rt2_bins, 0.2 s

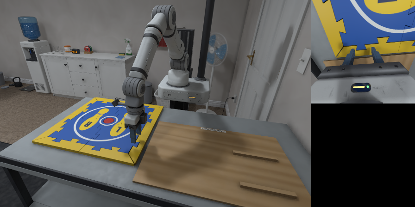R 657 -86 52, 0 -1 -100, -100 0 0, 50. Base. Camera 1198 147 502, -86 -24 -45, -27 96 0

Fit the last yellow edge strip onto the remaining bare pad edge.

0 128 128 140 128 128 128 138 128 128 128
